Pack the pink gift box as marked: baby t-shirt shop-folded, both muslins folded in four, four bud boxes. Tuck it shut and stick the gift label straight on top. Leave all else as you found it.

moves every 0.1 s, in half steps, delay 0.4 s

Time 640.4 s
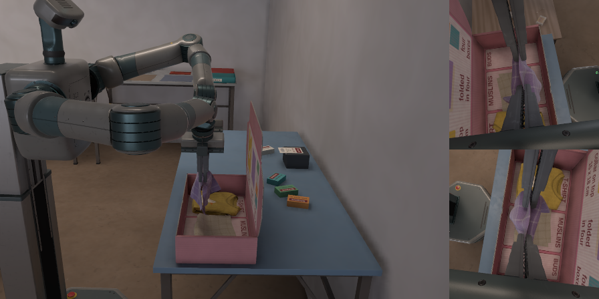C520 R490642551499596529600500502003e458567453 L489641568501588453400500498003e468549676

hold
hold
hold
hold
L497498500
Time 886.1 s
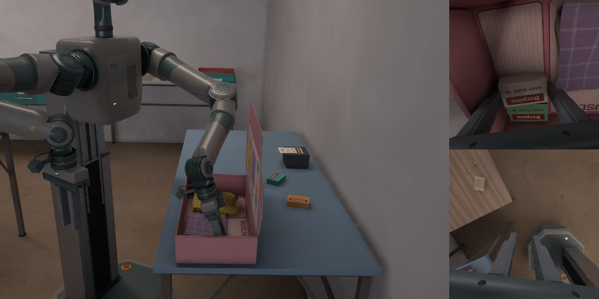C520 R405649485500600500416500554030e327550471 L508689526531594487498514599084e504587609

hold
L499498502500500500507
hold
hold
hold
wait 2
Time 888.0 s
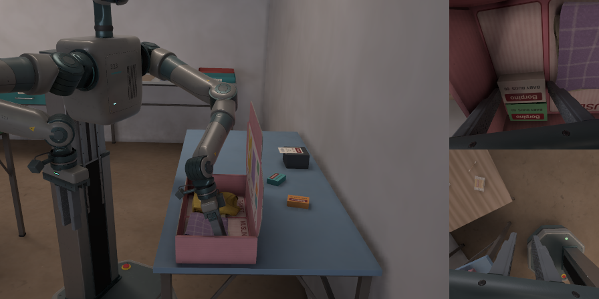C520 R405649485500600501416500554030e327550471 L508688526531594488498514599091e504587609

L478434516e517456508
L477428517e516450505
L475428519500500500503e515446504
L474428520505502504500
L473430522507502508500
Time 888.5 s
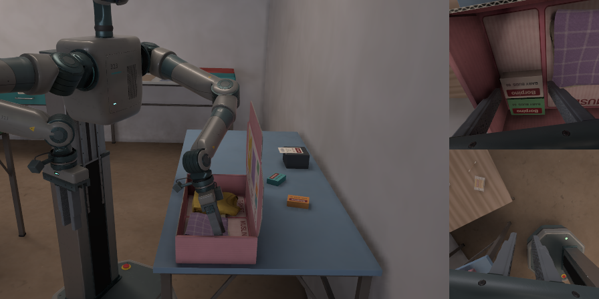C520 R405649485500600501416500554030e327550471 L506682527531594487498514599091e506583610

L474436523510502510500
L477442523510500510500
L481456518508500509500
L486468512
hold
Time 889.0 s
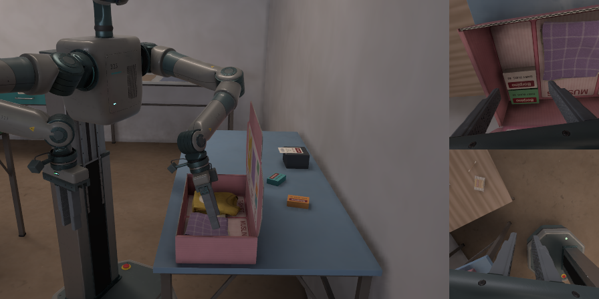C520 R405649485500600501416500554030e327550472 L501667531529595489499512599094e510573612

L496490505502500501500
hold
hold
hold
Le496496495
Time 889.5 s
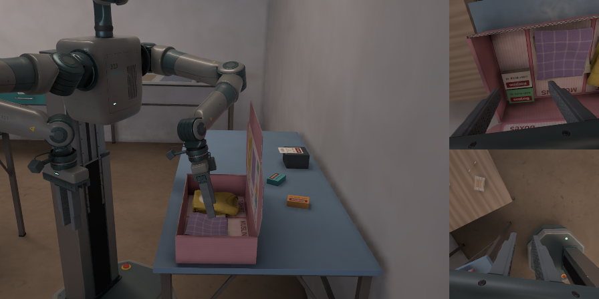C520 R405649485500600501416500554030e327550472 L498660533525597493499507600094e511568613

Le495478491
Le488454480
Re504500498 Le483442477
Le481444475
hold
hold
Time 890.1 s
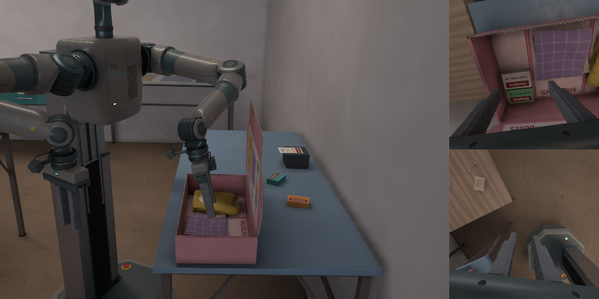C520 R405649485500600501416500554030e327550472 L498660533524597494498507600094e511566613

hold
hold
L497498513
L493496525502502501503
L488494549500504503500e517482523
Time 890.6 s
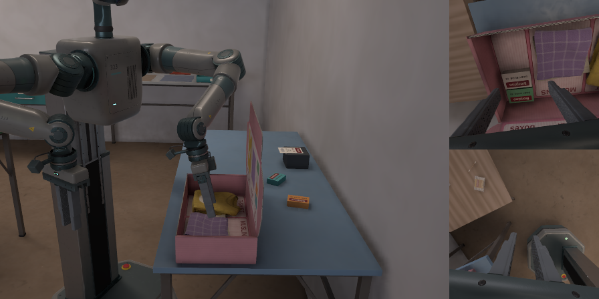C520 R405649485500600501416500554030e327550472 L498660533524597494499507600094e509557610

L482492572502506504504e528480539
L478488597502506507500e539474558
L476488613504506508500e541478565
L476488623505508509500e542474573
L476490626505508509503
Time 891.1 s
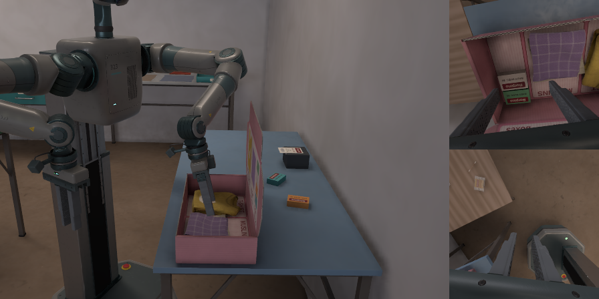C520 R405649485500600501416500554030e327550472 L497660538523597494500507600098e510556611

L479490625505508509500
L480490627505508509500
L485492627507508508500
L488492627507508508503e531484584
L493494626507508508500e530484592
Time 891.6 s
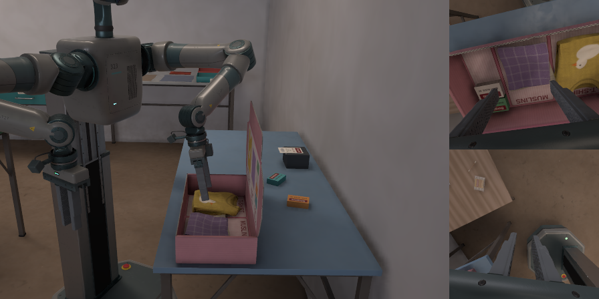C520 R405649485500600501416500554030e327550471 L492658561518598495505504600101e519550625

L498496627505508509500e525486595
L502498628505514509500e523490604
L506500626505518509500e523486614
L508500627504522508500e516488616
L507502625504522508500e513496624
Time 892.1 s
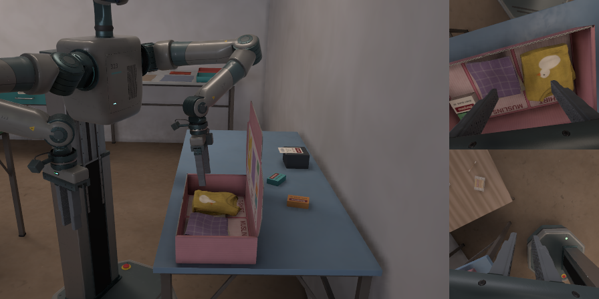C520 R405649485500600501416500554030e327550472 L490656586512599497511501599104e526547644

L508502627504524508500e508518643
L509502626504524508500e501538658
L510502627504524508500e491546668
L510504627504522508500e480542672
L512502625504522508500e466542671
